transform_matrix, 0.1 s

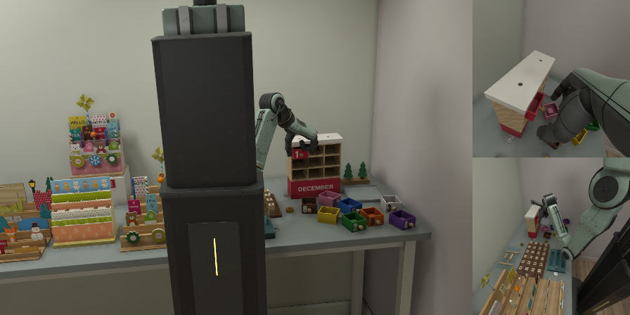R 432 -293 215, 30 4 -95, 10 -99 -1, 43, tips 20 13 149, 19 99 150, 8 52 89, -13 49 80. Base. Camera -1219 -98 781, 94 3 -33, 1 -100 -5
matrix: 0.948 0.103 0.301 0.432 0.095 -0.995 0.041 -0.293 0.304 -0.010 -0.953 0.215; gripper: 0.043; thumb: 0.020 0.013 0.149; index: 0.019 0.099 0.150; middle: 0.008 0.052 0.089; ring: -0.013 0.049 0.080
base: 0.000 0.000 0.000

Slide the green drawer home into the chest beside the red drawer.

matrix: 0.949 0.102 0.299 0.421 0.095 -0.995 0.041 -0.275 0.301 -0.010 -0.953 0.209; thumb: 0.020 0.014 0.149; index: 0.019 0.098 0.150
